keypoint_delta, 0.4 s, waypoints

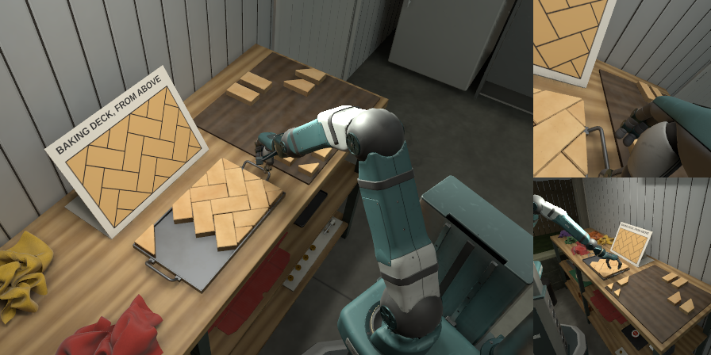R 17 1028 948, -14 99 5, -30 -9 95, 44, tips 15 17 124, 21 76 125, 4 76 125. Base. Camera 1114, 2 76 65, 100 -3 0

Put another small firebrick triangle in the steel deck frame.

R500500501502501495499501504t500500500i500500500m500500500 B604490384
